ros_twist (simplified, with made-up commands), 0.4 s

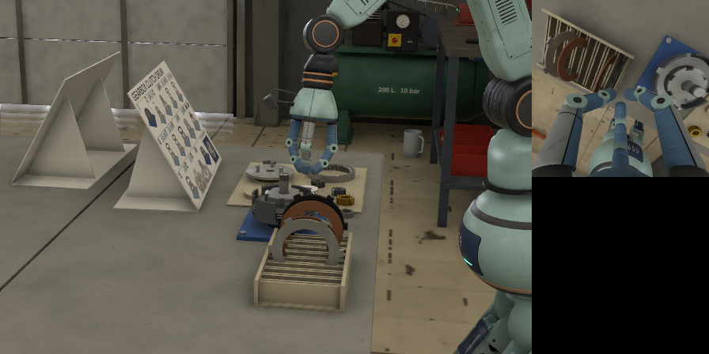R 411 115 169, 11 19 -98, -24 -95 -21, 14, tips 0 -15 146, 13 8 147, -13 8 147. Base. Camera 548 1740 644, -3 -96 -29, -100 3 1

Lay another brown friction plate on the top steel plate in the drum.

twist: {linear: {x: -0.009, y: 0.128, z: -0.038}, angular: {x: -0.40, y: 0.17, z: 0.18}}
gripper: {position: 0.014}
thumb: {thumb_x: 0.000, thumb_y: 0.000, thumb_z: 0.000}
index: {index_x: 0.000, index_y: 0.000, index_z: 0.000}
middle: {middle_x: 0.000, middle_y: 0.000, middle_z: 0.000}
cmd_vel: {linear: {x: 0.000, y: 0.000}, angular: {z: 0.000}}
